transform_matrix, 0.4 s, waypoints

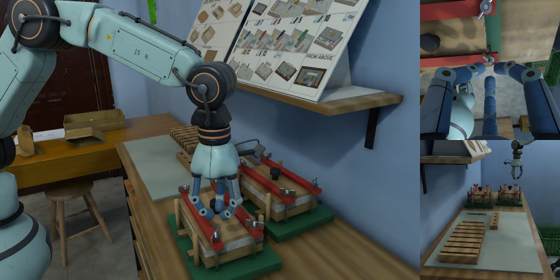R 287 -495 174, 0 -2 -100, -83 -56 1, 15, tips 0 -17 146, 13 7 145, -13 8 146. Base. Camera -61 -865 513, 63 69 -35, 73 -68 -4
matrix: 0.563 -0.827 -0.005 0.287 -0.827 -0.563 -0.016 -0.495 0.010 0.013 -1.000 0.174; gripper: 0.015; thumb: 0.000 -0.017 0.146; index: 0.013 0.007 0.145; middle: -0.013 0.008 0.146
base: 0.000 0.000 0.000

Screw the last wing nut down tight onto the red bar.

matrix: 0.921 -0.391 0.002 0.285 -0.390 -0.920 -0.024 -0.497 0.011 0.021 -1.000 0.177; gripper: 0.019; index: 0.015 0.009 0.147; middle: -0.015 0.009 0.147
